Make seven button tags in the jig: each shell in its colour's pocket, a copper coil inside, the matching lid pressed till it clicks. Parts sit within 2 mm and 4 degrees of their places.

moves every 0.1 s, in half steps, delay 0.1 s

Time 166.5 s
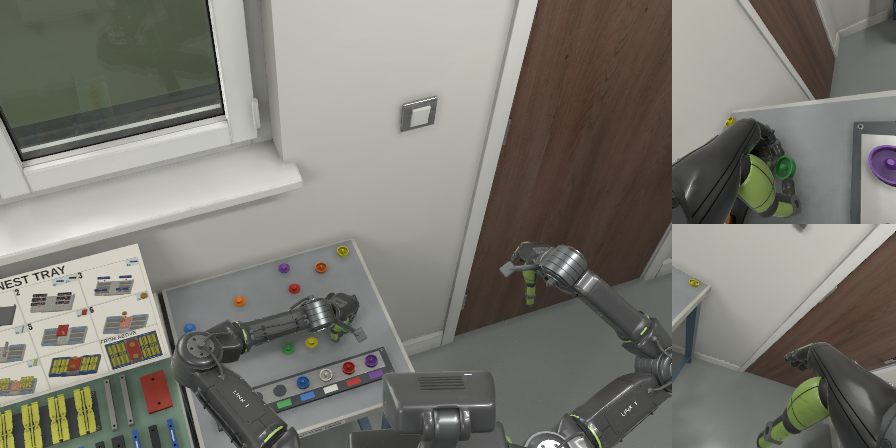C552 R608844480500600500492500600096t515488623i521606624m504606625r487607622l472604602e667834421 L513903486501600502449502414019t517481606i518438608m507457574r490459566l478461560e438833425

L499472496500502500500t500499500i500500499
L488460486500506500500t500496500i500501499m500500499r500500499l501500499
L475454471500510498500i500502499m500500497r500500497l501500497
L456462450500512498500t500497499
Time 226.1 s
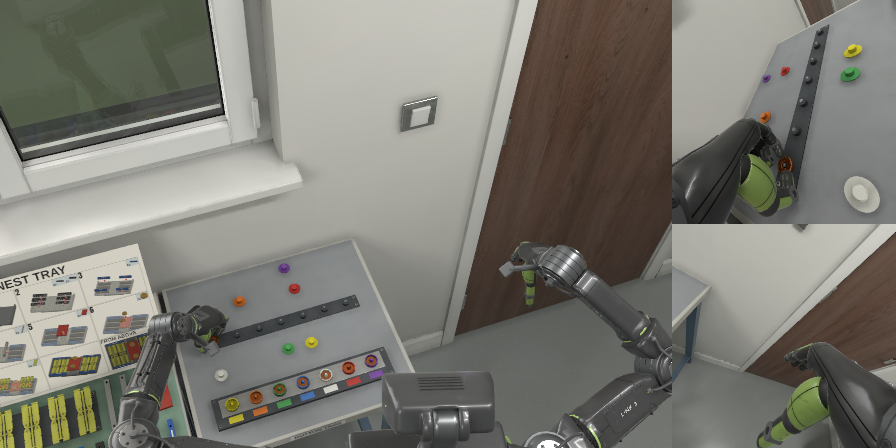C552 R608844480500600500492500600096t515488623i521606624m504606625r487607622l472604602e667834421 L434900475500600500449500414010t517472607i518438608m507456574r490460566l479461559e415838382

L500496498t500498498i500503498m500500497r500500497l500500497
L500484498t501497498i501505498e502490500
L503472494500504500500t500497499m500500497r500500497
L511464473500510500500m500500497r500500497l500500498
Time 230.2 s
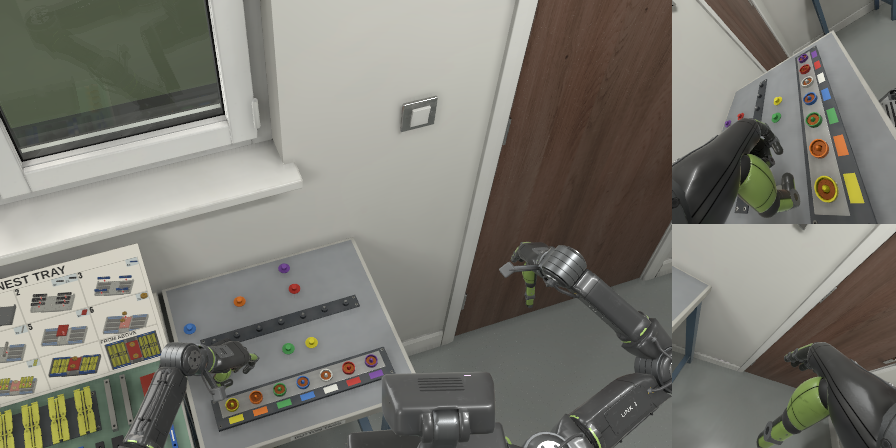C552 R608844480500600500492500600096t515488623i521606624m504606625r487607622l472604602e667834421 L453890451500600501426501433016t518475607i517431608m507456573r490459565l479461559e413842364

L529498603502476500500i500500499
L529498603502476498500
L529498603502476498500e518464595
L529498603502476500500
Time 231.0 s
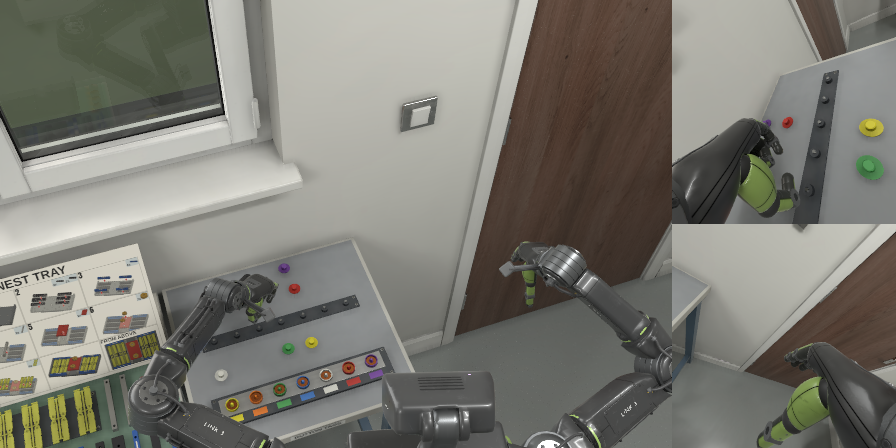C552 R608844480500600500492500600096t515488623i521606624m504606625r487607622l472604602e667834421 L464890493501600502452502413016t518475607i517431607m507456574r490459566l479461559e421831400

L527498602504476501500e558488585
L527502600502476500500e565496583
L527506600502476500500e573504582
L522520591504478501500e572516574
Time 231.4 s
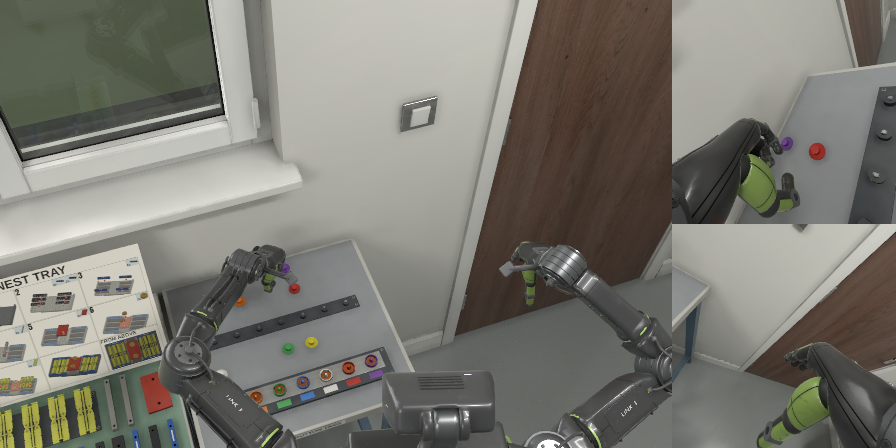C552 R608844480500600500492500600096t515488623i521606624m504606625r487607622l472604602e667834421 L471890519501600503470503405016t518475607i517431607m507456574r490459566l479461559e438828424

L519534576504480501500e568526563
L510538545504484501500e544524538
L501532516502490500500e521516518
L496518501
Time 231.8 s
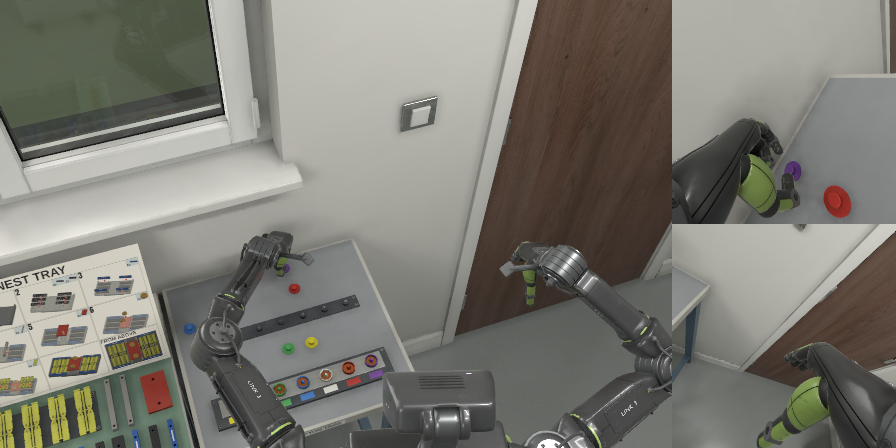C552 R608844480500600500492500600096t515488623i521606624m504606625r487607622l472604602e667834421 L474897530501600504480505402016t518475607i517431607m507456574r490459566l479461559e447832432

L496506499502498500500
hold
hold
hold
hold
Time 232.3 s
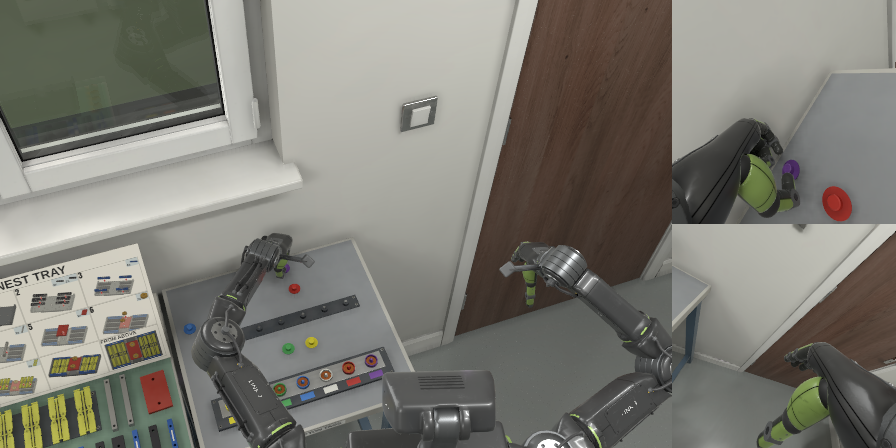C552 R608844480500600500492500600096t515488623i521606624m504606625r487607622l472604602e667833421 L474899530501600505482505402016t518475607i517431607m507456574r490459566l479461559e448833433

L499496496
hold
hold
L498498498
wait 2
L499504496t499498500i500501500
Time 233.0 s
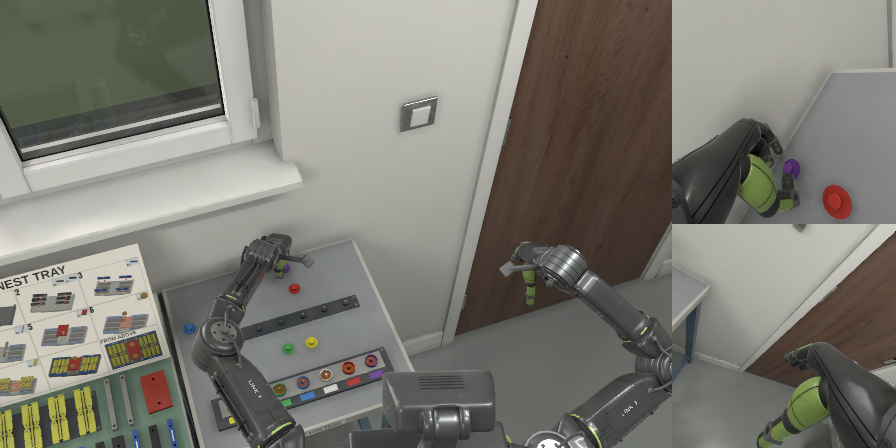C552 R608844480500600500492500600096t515488623i521606624m504606625r487607622l472604602e667833421 L474899530501600505482505402016t518475607i517431607m507456574r490459566l479461559e447833433

L499510494t500496499i501503499m500500498r500500498l500500498
L499510496t500499500i500501500m499500500r500501500l500500501
L500506498t500497499i500502499m500500498r500500499l500500499
Lt500501500i500500501m500500501r500500501l500500501
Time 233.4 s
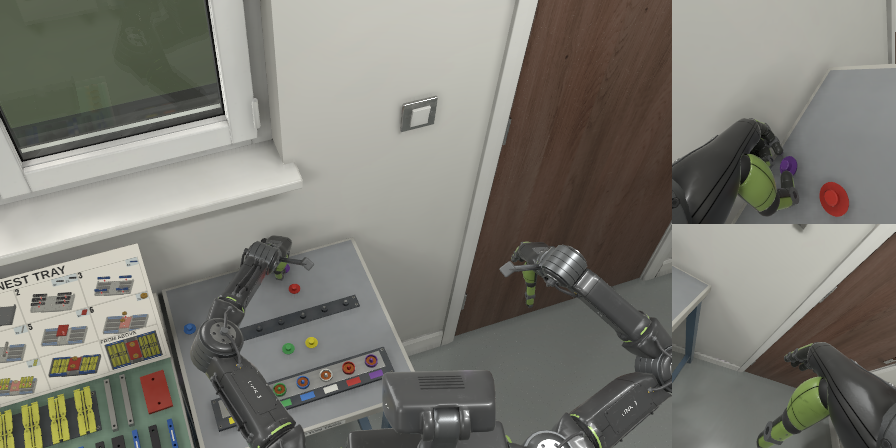C552 R608844480500600500492500600096t515488623i521606624m504606625r487607622l472604602e667833421 L474901529501600505482505402013t517472606i518433607m506456573r490459565l479461558e447834433

Lt500498499i500502499m500500499r500500499l500500498
Lt500502501i500499501m500500502r500500501l500500501
Lt500499500i500502500m500500501r500500501l501500500
Lt500496501i500504501l501500501
hold
Li500505500
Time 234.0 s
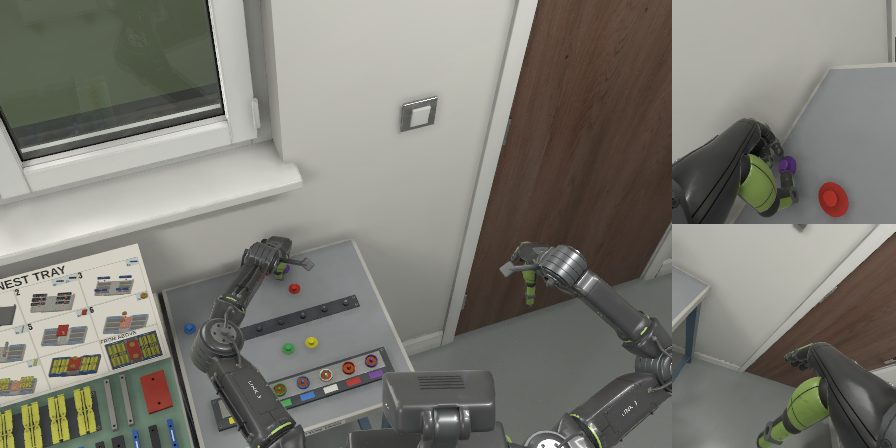C552 R608844480500600500492500600096t515488623i521606624m504606625r487607622l472604602e667833421 L474901529501600505482505402010t517471606i518435608m506457574r490460566l479461559e447834433

Lt500498500i500505500
Li500505500
Lt500498500i500505500
Lt500497500i500505500
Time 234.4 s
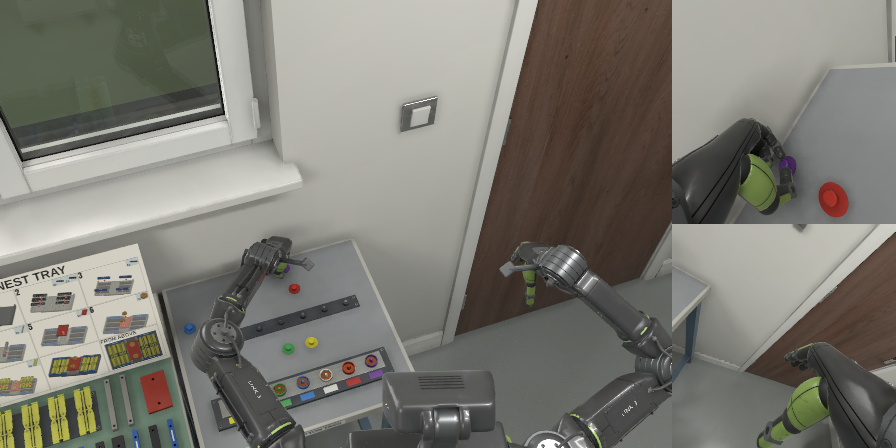C552 R608844480500600500492500600096t515488623i521606624m504606625r487607622l472604602e667833421 L474901529501600505482505402003t517467607i518442608m506457574r490460566l479461559e447834433

Lt500501499i500501499
Lt501499498i501503498m500500499r500500499l500500499
Lt501498498m500500497r500500497l500500498
L498496498t501497499l500500497
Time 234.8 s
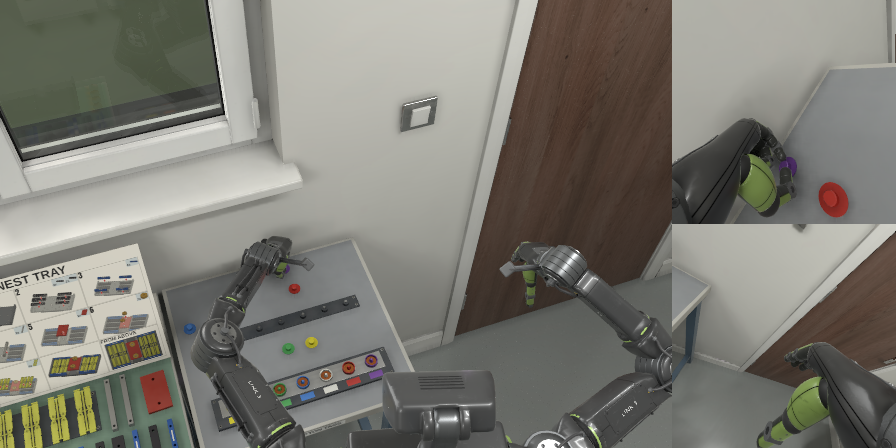C552 R608844480500600500492500600096t515488623i521606624m504606625r487607622l472604602e667833421 L474901529501600505482505402003t518467606i519443608m506457573r490460565l479461559e447834433

L498484498t500497499m500500497r500500497
L501468494i500504498m500500497r500500497l500500498
L513448482500498500500m500500497l500499498
L527438464500496500500m500500497r500499498
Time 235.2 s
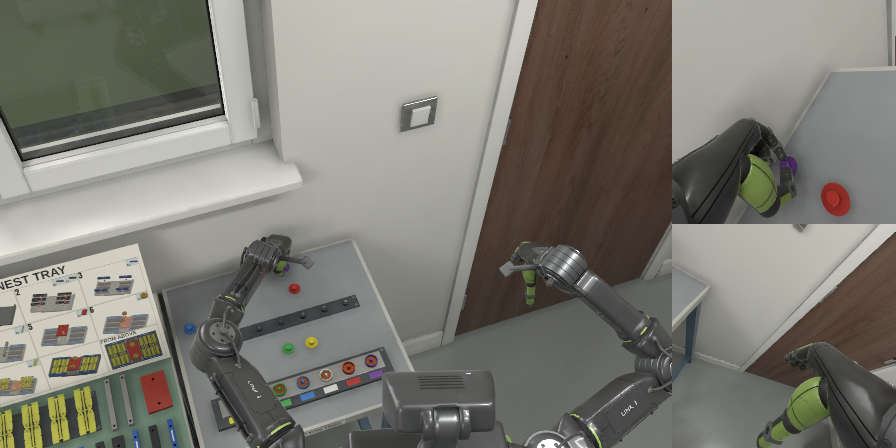C552 R608844480500600500492500600096t515488623i521606624m504606625r487607622l472604602e667833421 L474898529501600505482505402002t518467607i519443608m506456570r490460562l479461556e446832432

L543450441500494500500
L556470423500494500500
L566486414500494500500e481468472
L568494413500494500500
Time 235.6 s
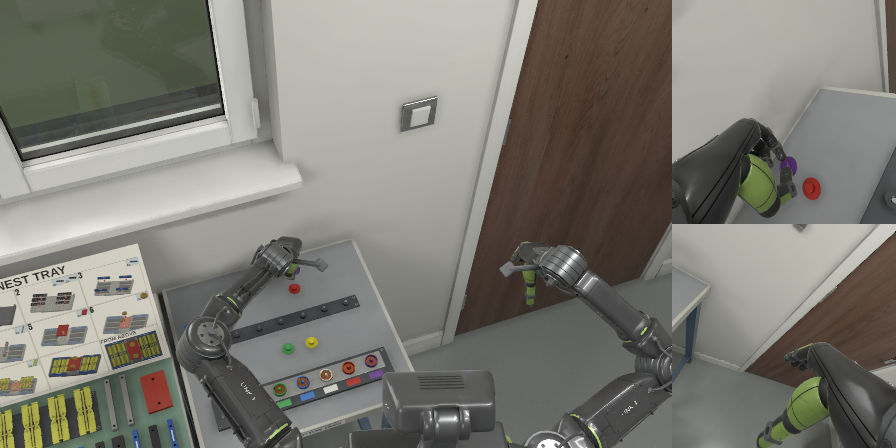C552 R608844480500600500492500600096t515488623i521606624m504606625r487607622l472604602e667834421 L484888515500600506486506401002t518467607i518443608m507456567r490459560l478460555e441820425

L566498414498494500500m500499499r500499499l500500499
L566498414498496500500
L566498412498496500500
L566500412498494500500e511484504
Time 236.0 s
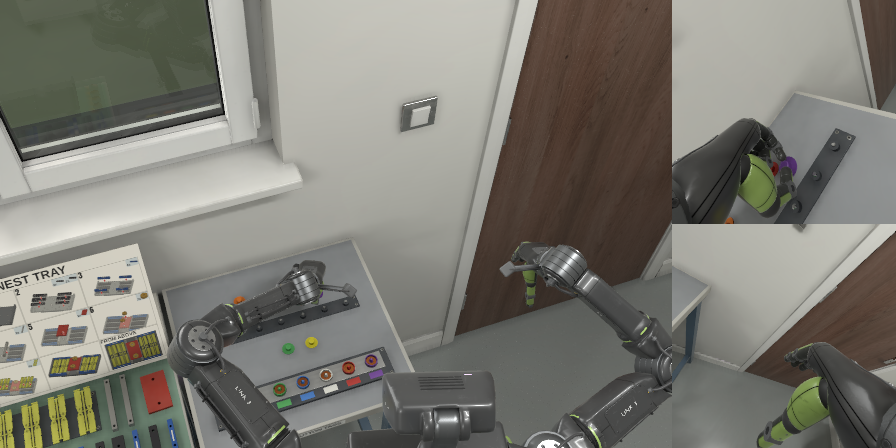C552 R608844480500600500492500600096t515488623i521606624m504606625r487607622l472604602e667834421 L499888497500600506490506401003t518467607i518443608m507456566r490458559l478460554e440817422

L566498412500494500500e521480510
L566498412500494500500e527484517
L568500415498494500500e534486524
L566502416498494500500e545486530
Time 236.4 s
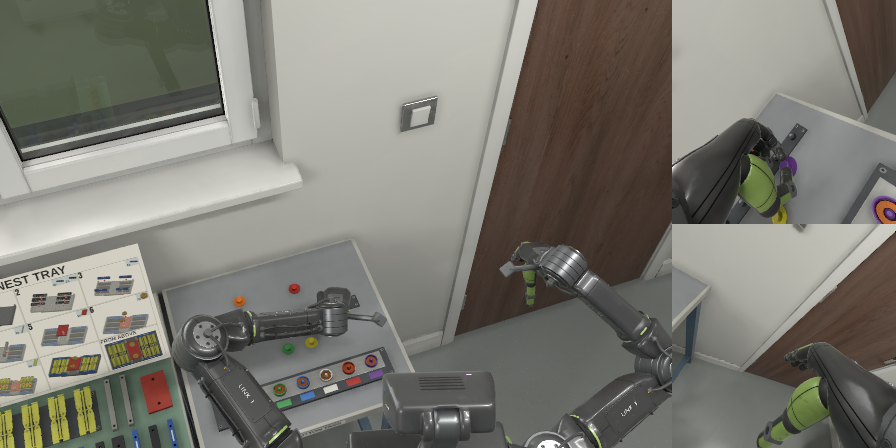C552 R608844480500600500492500600096t515488623i521606624m504606625r487607622l472604602e667834421 L512888480500600506494506400003t518467607i518443608m507456566r490458559l478460554e443814424

L561510419e553492534
L554520426500496500500e556498536
L535526451
L516524476498498500500
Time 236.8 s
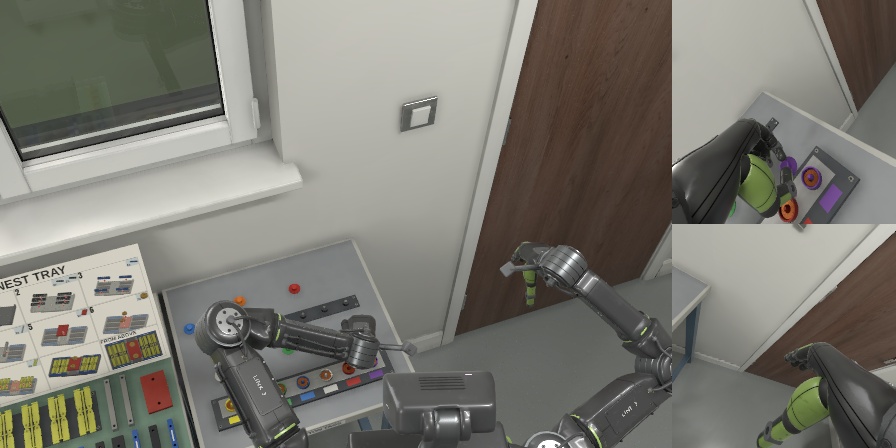C552 R608844480500600500492500600096t515488623i521606624m504606625r487607622l472604602e667834421 L525890463500600506498506400003t518467607i518443608m507456566r490458559l478460554e454812431

L504516491
hold
hold
hold
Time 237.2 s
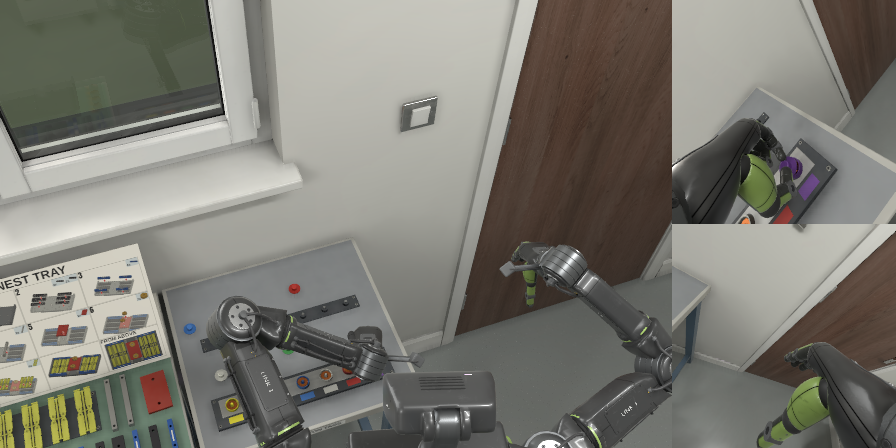C552 R608844480500600500492500600096t515488623i521606624m504606625r487607622l472604602e667834421 L528894460500600505498505400003t518467607i518443608m507456566r490458559l478460554e457815434

L498502502t499496498
L497508504t499494497i501506497m500500499r500500498l501499499
L498508502m500500498l501499498
L498506500t500493496i501507496r499499498
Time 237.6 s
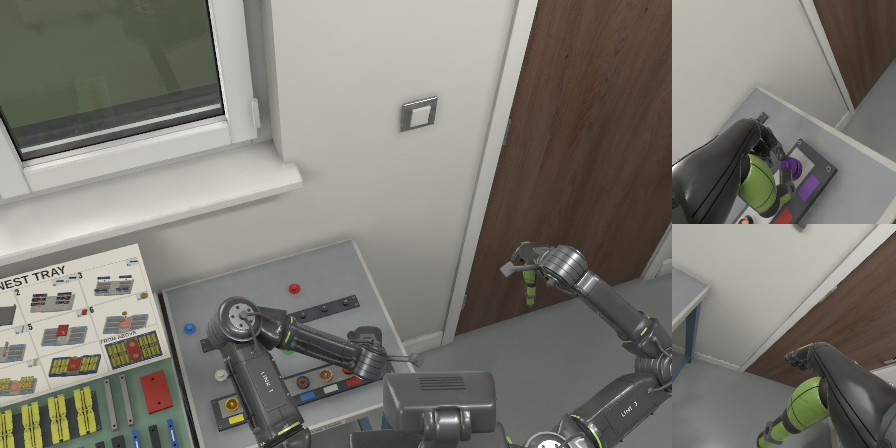C552 R608844480500600500492500600096t515488623i521606624m504606625r487607622l472604602e667834421 L528896461500600505498505400003t517467607i518443608m507455565r490458558l479459553e457816434

L498508500m500500498r499499498l500499499
L500512498
L500514498
L498518498
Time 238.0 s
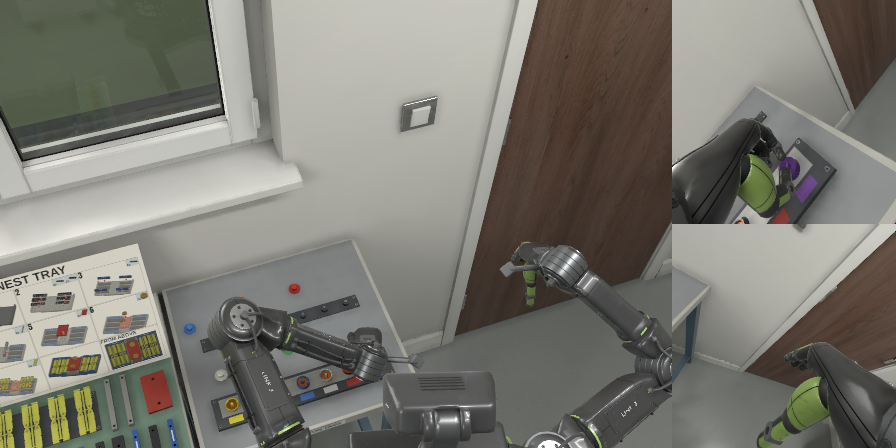C552 R608844480500600500492500600096t515488623i521606624m504606625r487607622l472604602e667834421 L528897461500600505498505400003t517466606i518442608m507455563r490457556l478458551e457817435

L498520498
L496520497
L496518497t501495499l500500499
hold
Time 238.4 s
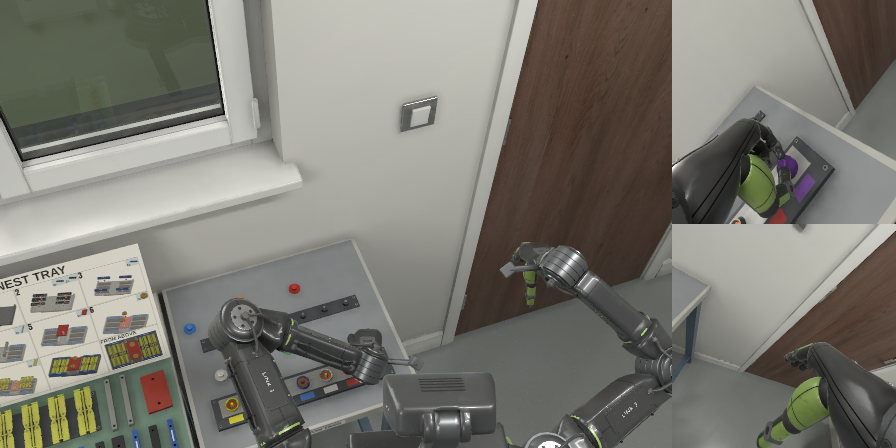C552 R608844480500600500492500600096t515488623i521606624m504606625r487607622l472604602e667834421 L528898461500600506498506400003t516466605i518441607m507456563r490457556l478458551e457818436

L498510500
L498504500
L498502500t502494498
L498500498
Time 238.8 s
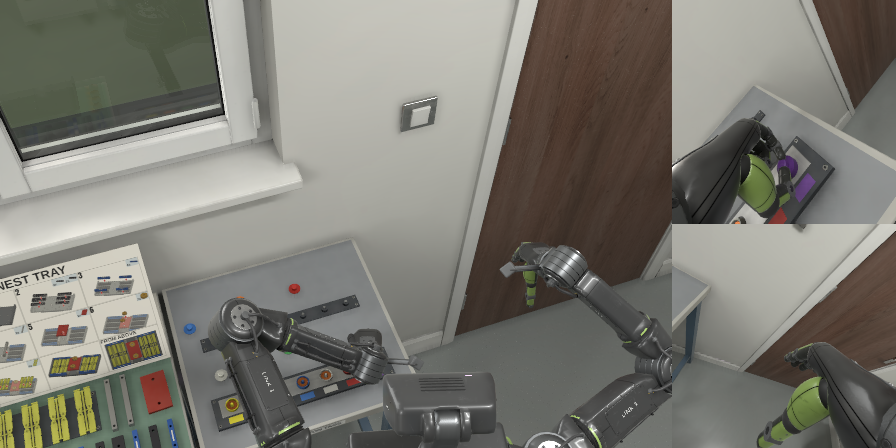C552 R608844480500600500492500600096t515488623i521606624m504606625r487607622l472604602e667834421 L528898461500600505498505400003t517466606i518442608m507456563r490457556l478458551e457818435

hold
hold
hold
L498500498t501497499i501504499
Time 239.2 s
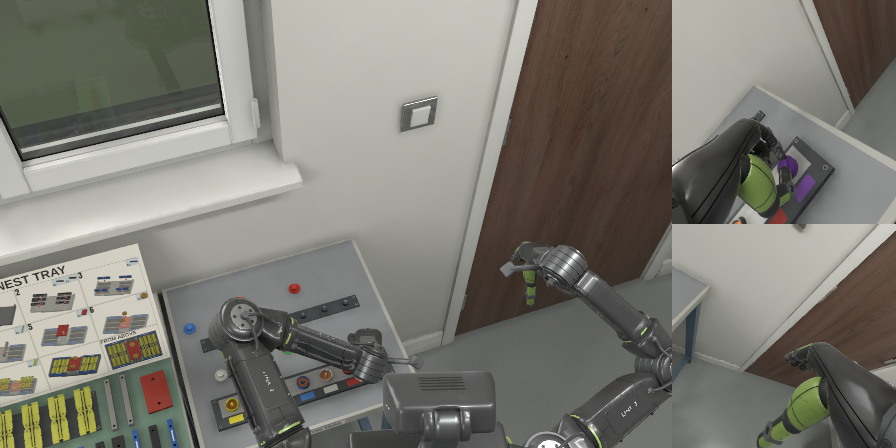C552 R608844480500600500492500600096t515488623i521606624m504606625r487607622l472604602e667834421 L528898461500600505498505400003t517466606i518442608m507456563r490457556l478458551e457818435

Lt499500500i500501500
L498498498t500502500i500498500
Lt500505502i499495500
Lt500508502i499491500m500501503r500501502l500501501
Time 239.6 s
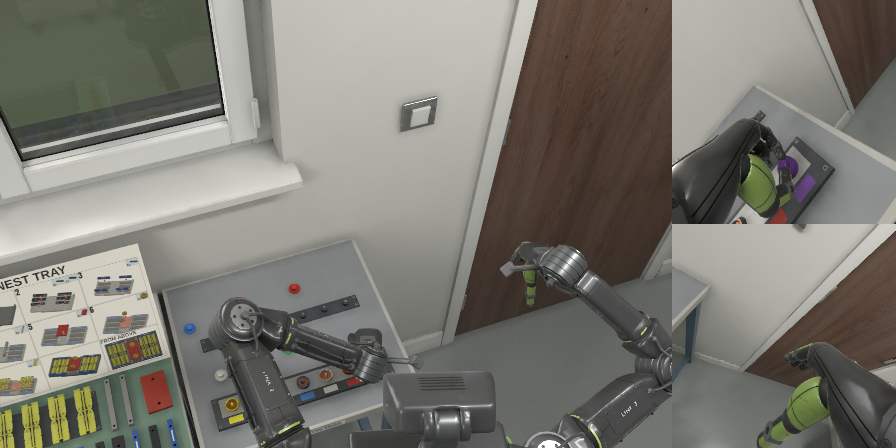C552 R608844480500600500492500600096t515488623i521606624m504606625r487607622l472604602e667834421 L528898461500600505498505400006t517468606i518440608m507456563r490457556l478458551e457818435

L496498497m500500506r500502504l501503503
L496486499t500502499i499496499m500501507r500501503l500501504e501486494
L493474503m500500506r500501506l501501503
L481468517500498500500m500500505l501501506
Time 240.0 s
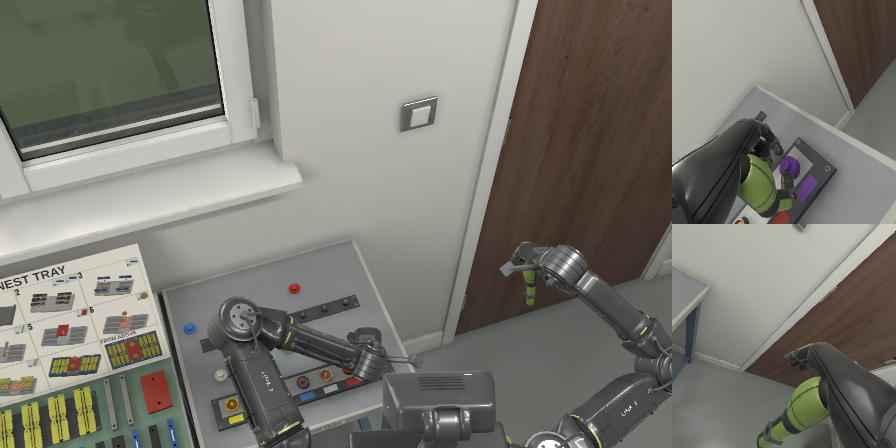C552 R608844480500600500492500600096t515488623i521606624m504606625r487607622l472604602e667834421 L527895461500600505498505400014t517473607i517433608m507457570r490459560l478460554e457815434

L465468538i500501500r500501505
L447476558500496498500r500500502
L435488568m500500501r500500502e453500467
L432494573502496500500
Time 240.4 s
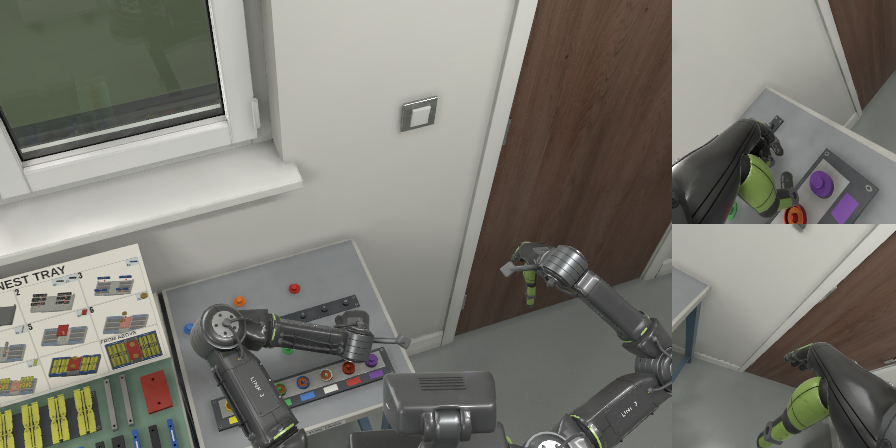C552 R608844480500600500492500600096t515488623i521606624m504606625r487607622l472604602e667834421 L517891473500600505501505400013t517473606i517434608m507456573r490460565l479461559e447814428

L432496575502496500500
L432500573500496500500
L432498573
L432498573502498500500e487506492
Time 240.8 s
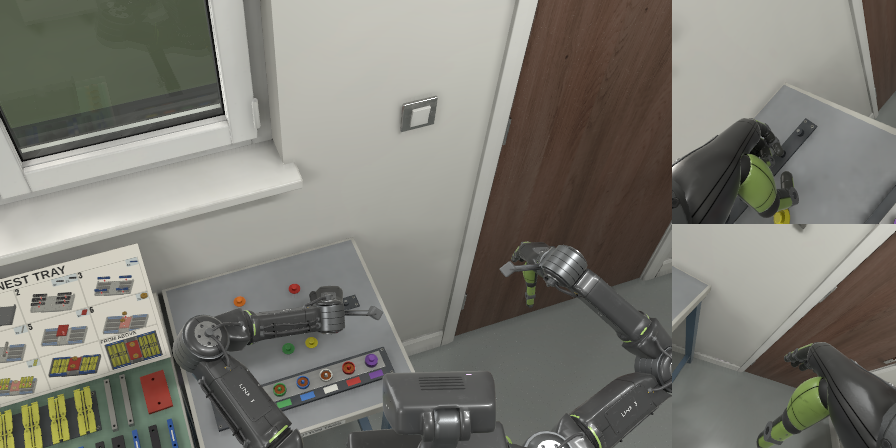C552 R608844480500600500492500600096t515488623i521606624m504606625r487607622l472604602e667834421 L504891487500600505503505400013t517473606i517434608m507456574r490460566l479461559e442816424

L432498573502496500500
L434500572500496500500
L434508572500496500500
L440520564502496500500
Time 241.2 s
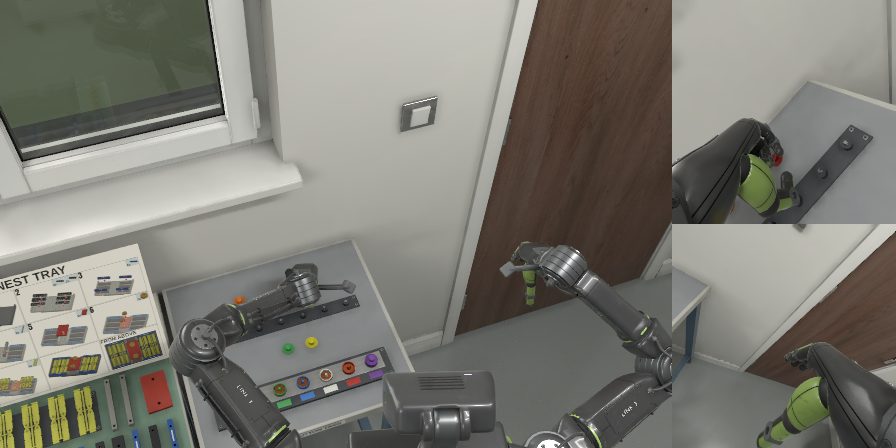C552 R608844480500600500492500600096t515488623i521606624m504606625r487607622l472604602e667834421 L488892506500600504506504400013t517473606i517434608m507456574r490460566l479461559e440820424

L452530552
L472530532502498500500e500536510
L488526512
hold
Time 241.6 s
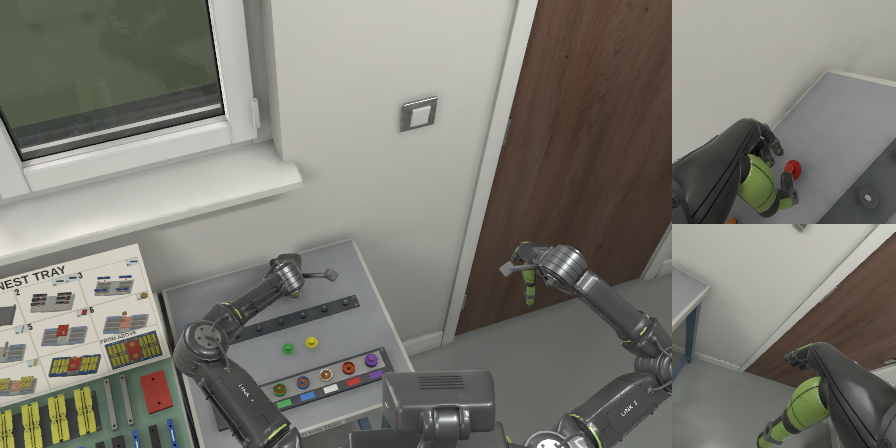C552 R608844480500600500492500600096t515488623i521606624m504606625r487607622l472604602e667834421 L481898514499600505507505400013t517473606i517434608m507456574r490460566l479461559e441825426

L500502498
hold
hold
hold
hold
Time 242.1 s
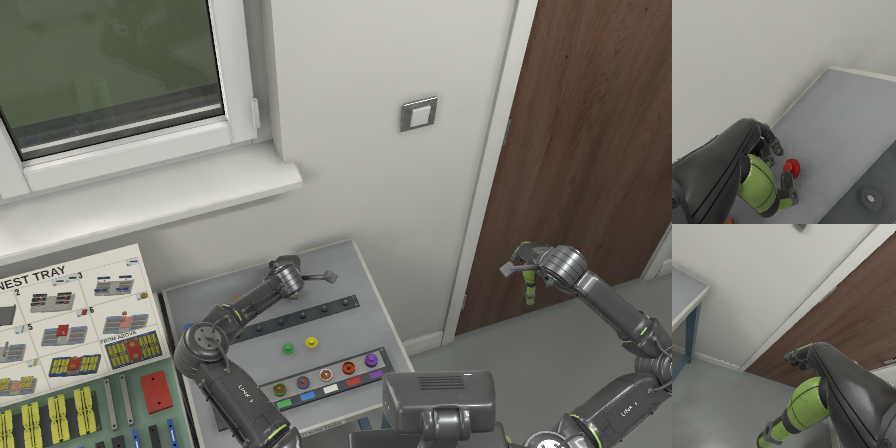C552 R608844480500600500492500600096t515488623i521606624m504606625r487607622l472604602e667834421 L481899514499600505507505400013t517473606i517434608m507456574r490460566l479461559e441827427

hold
L500498498
hold
L500498498
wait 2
L500506498t501495500i501505500
L498512498
L498510498i500505500
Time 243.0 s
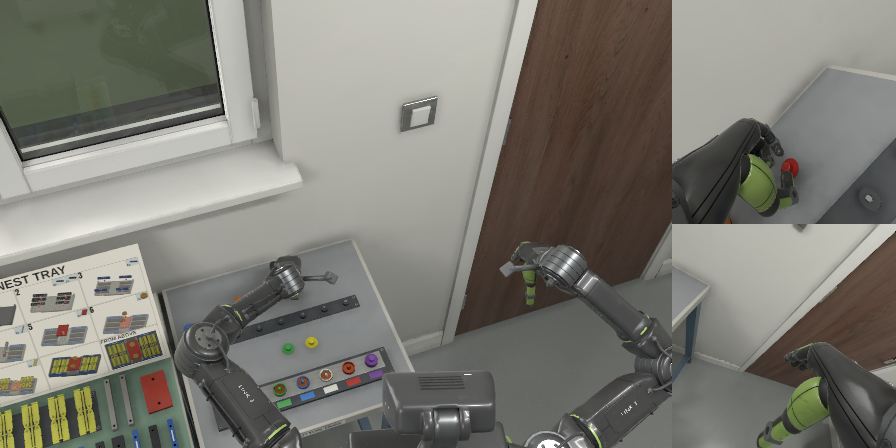C552 R608844480500600500492500600096t515488623i521606624m504606625r487607622l472604602e667834421 L481900514499600505507505400010t517471606i518436608m507456574r490460566l479461559e441827427

L498504498t500498500i500505500
Li501505500
Lt500498500i501505500
Lt500497500i501505500
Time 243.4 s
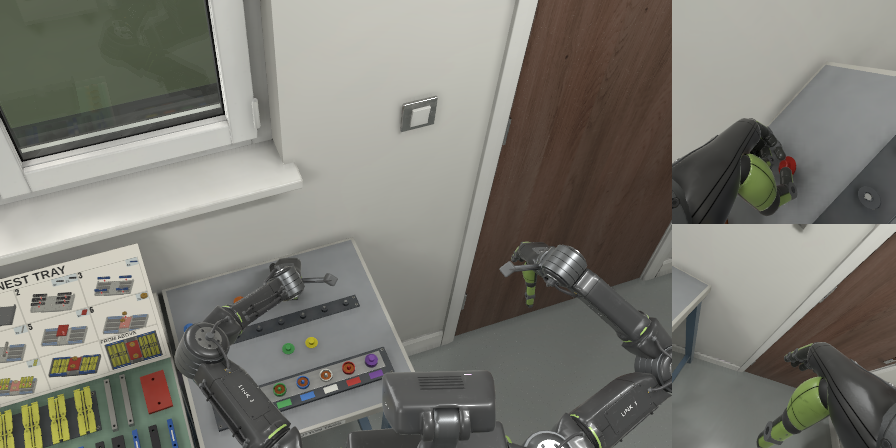C552 R608844480500600500492500600096t515488623i521606624m504606625r487607622l472604602e667834421 L481901514499600505507505400003t518467607i519442608m507456574r490460566l479461559e441828427

Lt500500499i500501500
Lt500498498i500503498m500500499r500500499l500499499
L500496500m500500497r500500497l501500498
L500484500t500496499i500504498l501500497
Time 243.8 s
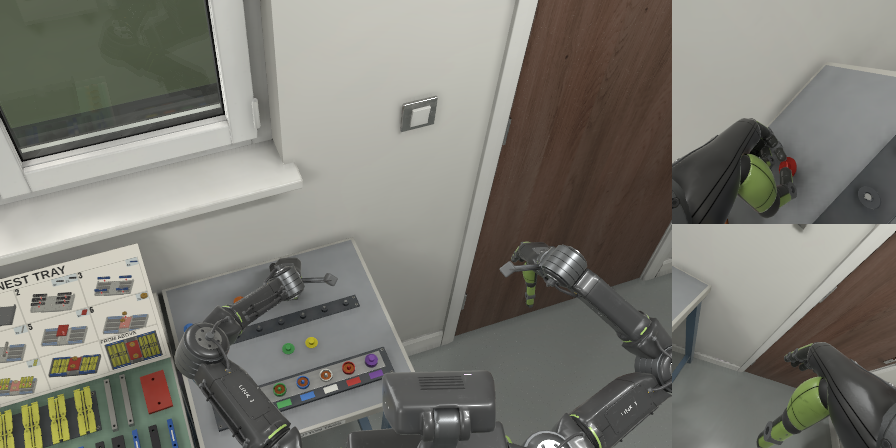C552 R608844480500600500492500600096t515488623i521606624m504606625r487607622l472604602e667834421 L481901514499600505507505400003t518467606i518443608m507456573r490459565l479461558e441828427

L501466494500498498500t500497499i501504498m500500497r500500497l501500497
L510450477500494498500t500498499m500500497r500500497
L524442456500492500500m500500497r500499498l500499499
L539454432500490502500l500499499e491464480
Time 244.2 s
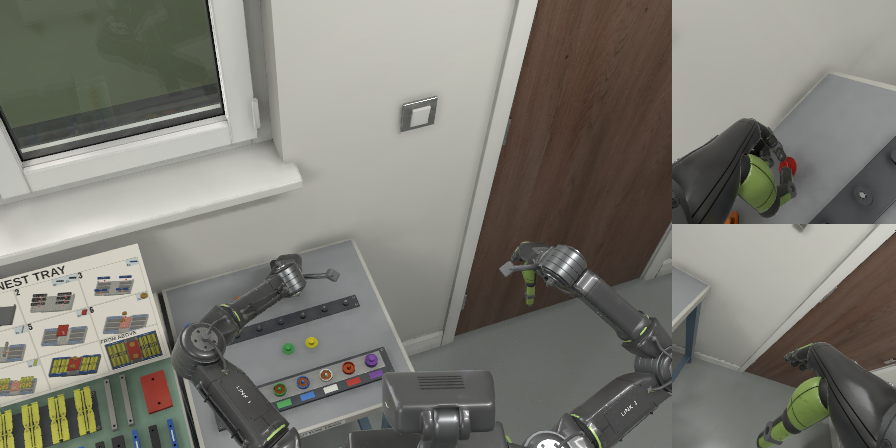C552 R608844480500600500492500600096t515488623i521606624m504606625r487607622l472604602e667834421 L483892509500600506511506401003t518467607i519443608m507456569r490459561l479461555e439824424

L550472413500488500500e495466483
L556488404500488500500
L556496402498490500500
L554498402498490500500t500497498r500500499
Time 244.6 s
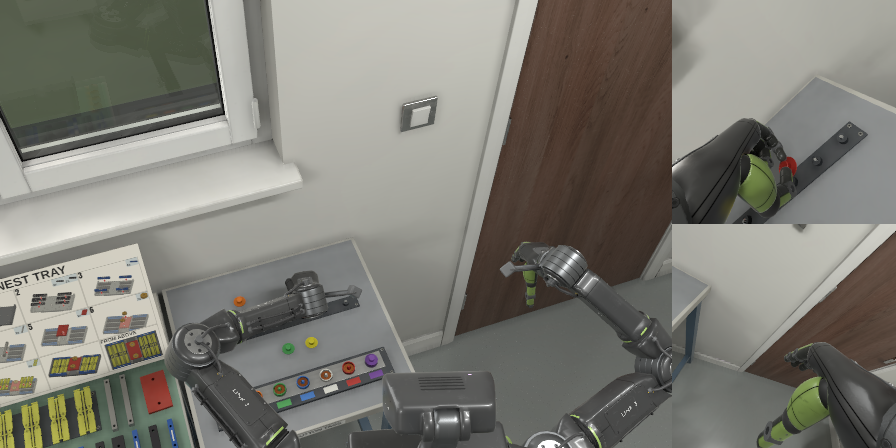C552 R608844480500600500492500600096t515488623i521606624m504606625r487607622l472604602e667834421 L494888492499600506518506402003t518467607i519443608m507456568r490459561l479460555e438819421

L556500400498488500500m500500499l500500499e518482511
L556500400498488500500e531478520
L556502402498490502500r500499499
L555508406498490502500m500500499r500499499
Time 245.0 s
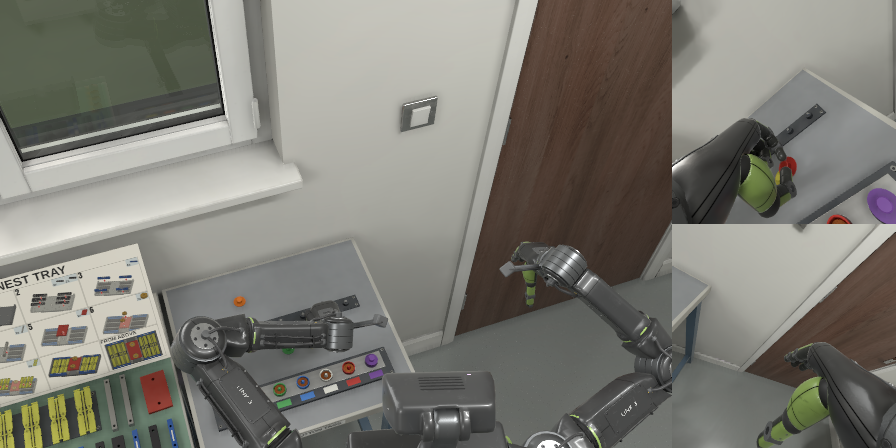C552 R608844480500600500492500600096t515488623i521606624m504606625r487607622l472604602e667834421 L507888469499600506527506404002t518467607i519443608m507456567r490459560l478460554e444815425

L548518415498490500500
L531524442498492500500
L515526470e530510524
L506516489500498500500e518504513
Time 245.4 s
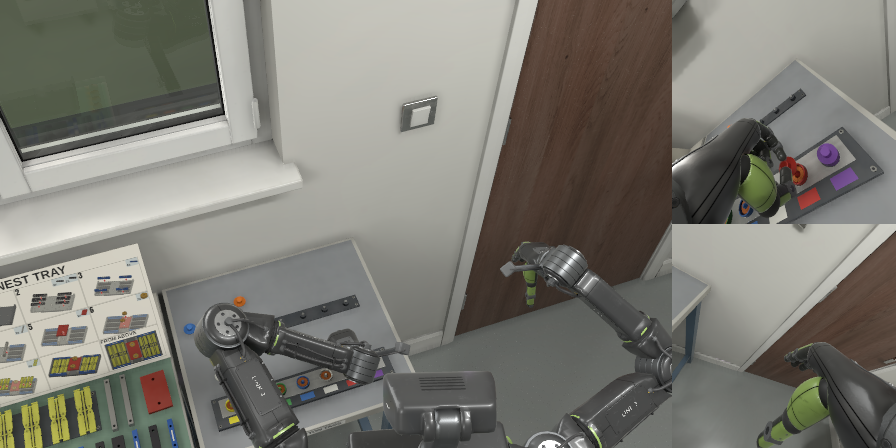C552 R608844480500600500492500600096t515488623i521606624m504606625r487607622l472604602e667834421 L514893456498600505533505406002t518467607i519443608m507456566r490458559l478460554e453816432

Lt500498499m500500501
Lr500500501
hold
L498500498l501500501
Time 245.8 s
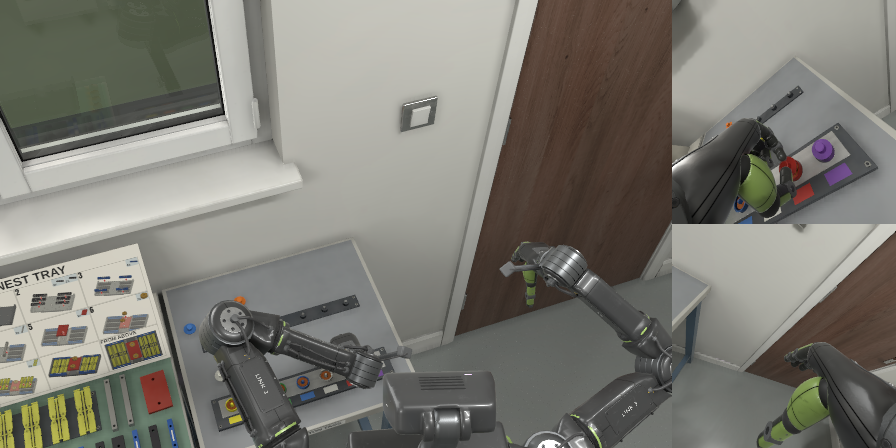C552 R608844480500600500492500600096t515488623i521606624m504606625r487607622l472604602e667834421 L515894456498600505533506406002t518467607i519443608m507456567r490458560l478460554e453816433

L498504498
L496510499
L496508499r500500499
L498506500l500500499
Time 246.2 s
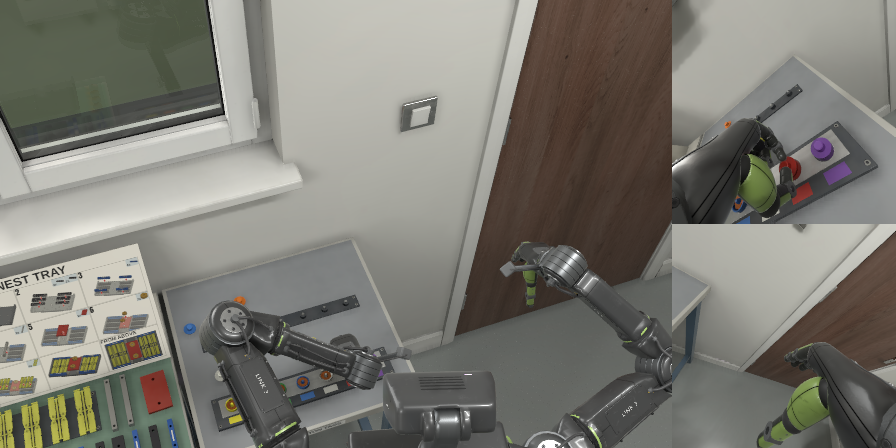C552 R608844480500600500492500600096t515488623i521606624m504606625r487607622l472604602e667834421 L515896456498600505533505406003t518467607i519443608m507456567r490458560l479460555e453817433

L498508498
L498512498
L498514498
L498518498t500497499i501505498m500500499
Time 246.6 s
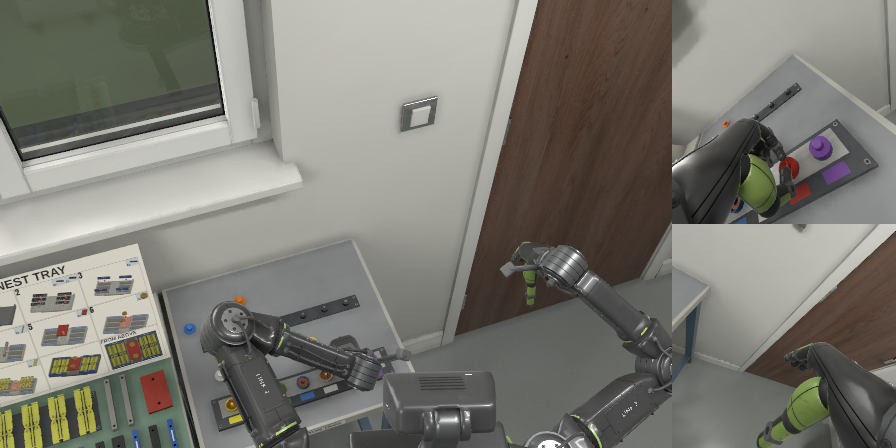C552 R608844480500600500492500600096t515488623i521606624m504606625r487607622l472604602e667834421 L515897456499600506533506406002t518467606i519442608m507456567r490458560l479460554e454819434

L498520498i501506497r500500499l500499499
L498518498t501496499m500499498r500499498
L498518500i501508497m500499498l500499498
L498516500t501495498m500499497r500499498
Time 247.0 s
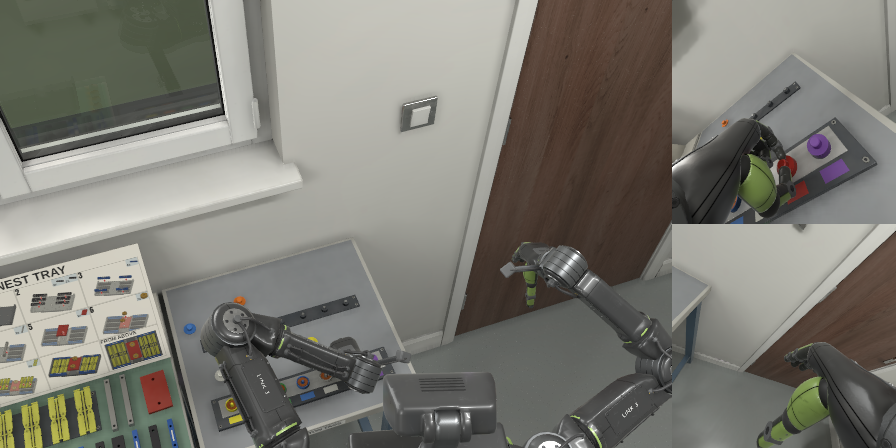C552 R608844480500600500492500600096t515488623i521606624m504606625r487607622l472604602e667834421 L515898456499600506533506406003t517466605i519441608m507455565r490457558l478459553e454820434

L498510500
L498506500r499500498l500499499
L498504498
L498502498
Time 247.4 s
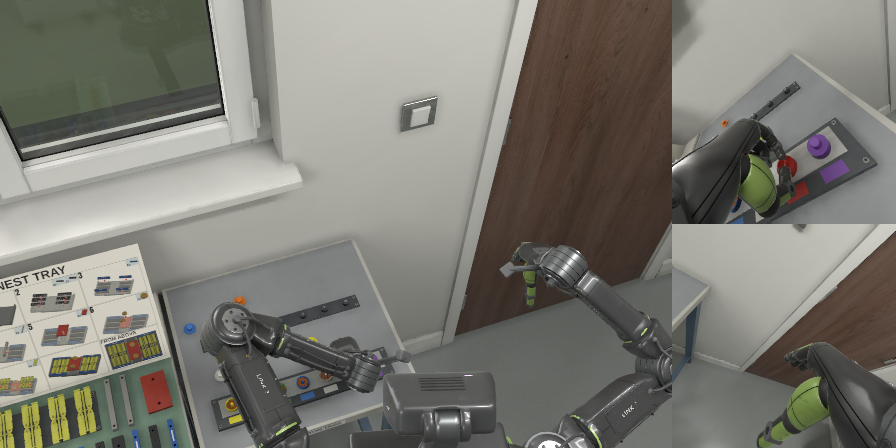C552 R608844480500600500492500600096t515488623i521606624m504606625r487607622l472604602e667834421 L515898456499600506533506406003t517466605i519442608m507455563r490457556l478458551e454820434

L498502498
L498502498
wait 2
L498500498t500497499i500504498
Lt500500499i500501500
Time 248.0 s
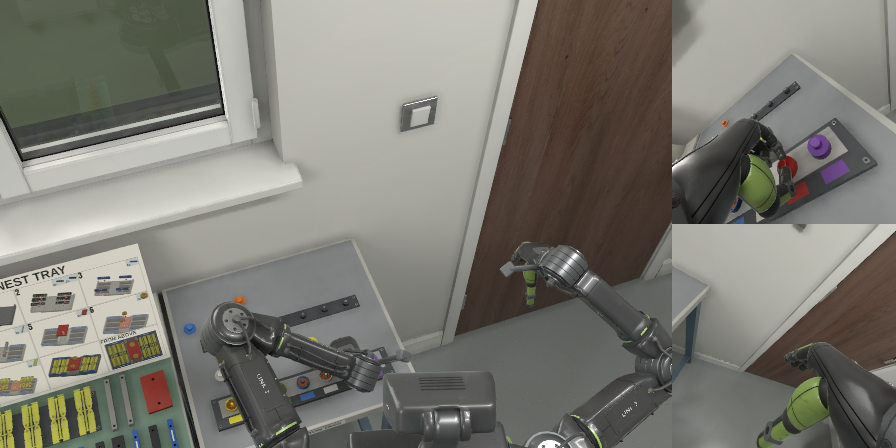C552 R608844480500600500492500600096t515488623i521606624m504606625r487607622l472604602e667834421 L515898456498600505533506406003t517466606i519442608m507455563r489457556l478458551e454820434

Lt500502500i500498500
Lt500505502i500496500
Lt500508501i499491500m500501503r500501502l500501501
L498496498t500506501i499492499m500501506r501503503l501502505
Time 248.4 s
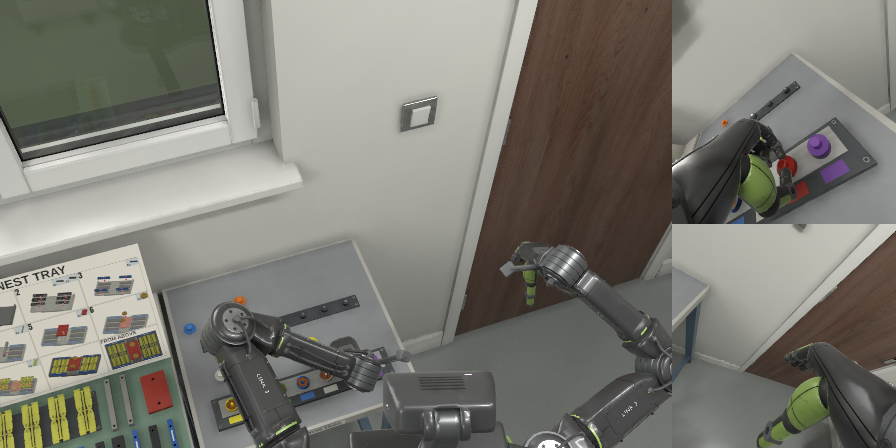C552 R608844480500600500492500600096t515488623i521606624m504606625r487607622l472604602e667834421 L515898456498600505533505406009t517471607i518437608m507455564r489458556l478458551e454820434

L496484497t500503500i499496500r500502506l500501503
L492472499i500499500m499500506r500501504l501502506e490478486
L468468498t500499500m499500505r500500503e463474467
L440470495500502500500m500500504r500500502e431486445
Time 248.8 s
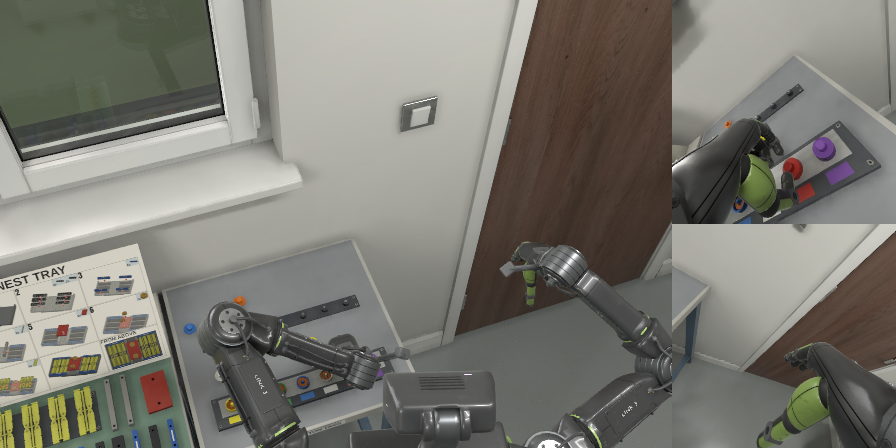C552 R608844480500600500492500600096t515488623i521606624m504606625r487607622l472604602e667834421 L513895456498600505533505406014t517474607i517433608m506456571r490460562l478460556e453818433

L414478495r500500502l500500502e406498422
L399490494500504500500m500500501r500500502e397512403
L396496494500504500500m500500501r500500502
L396498494500504500500r500500502e404554377
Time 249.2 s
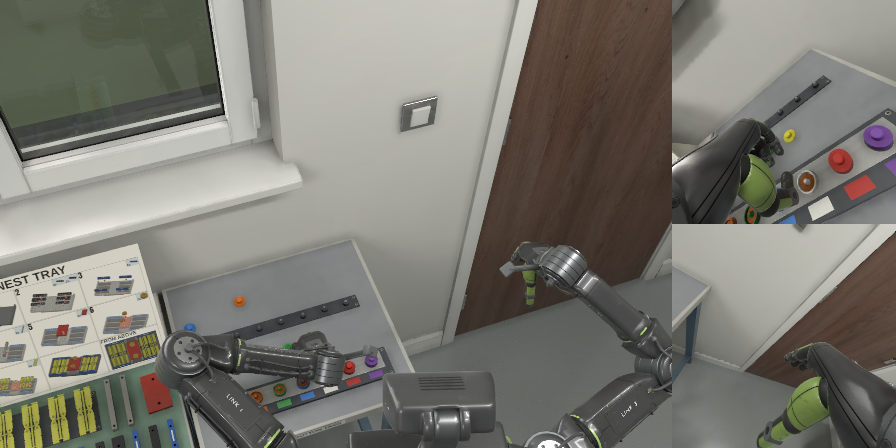C552 R608844480500600500492500600096t515488623i521606624m504606625r487607622l472604602e667834421 L494891455499600505531505405013t517473607i518433608m506456574r490460564l478461559e434817416

L396498494500504500500e416572367
L394500493e435576364
L393500495500502500500l501500500
L393500495500504500500
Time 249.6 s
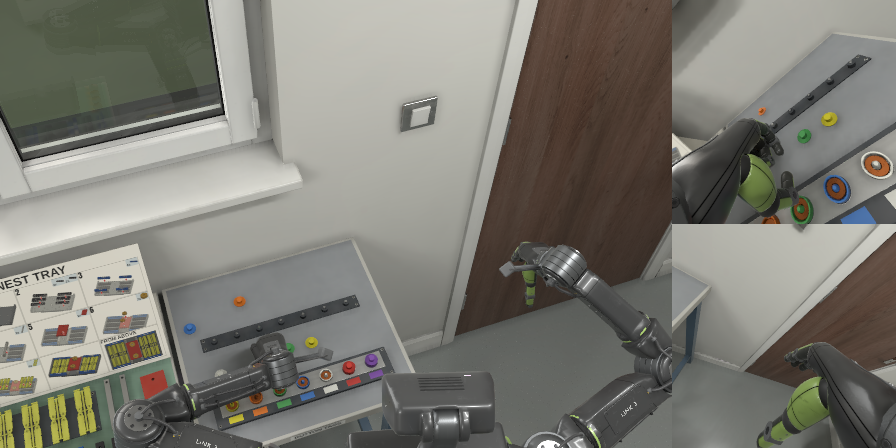C552 R608844480500600500492500600096t515488623i521606624m504606625r487607622l472604602e667834421 L471891454499600505529505404013t517473607i518433608m506456574r490460566l478461559e417831388

L395500496
L397506494500504500500
L407520496
L421532496500502502500
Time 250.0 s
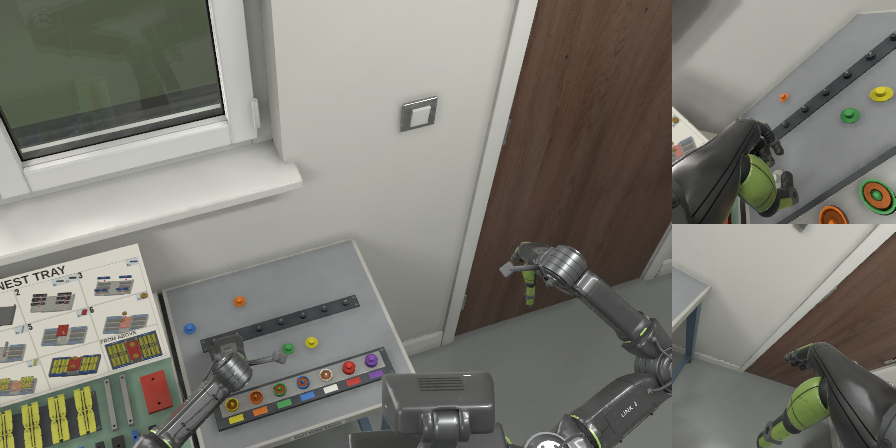C552 R608844480500600500492500600096t515488623i521606624m504606625r487607622l472604602e667834421 L448892453500600505526505404013t517473607i518433608m506456574r490460566l479461559e413843364

L454534498500502502500
L482528499
L496516499
hold
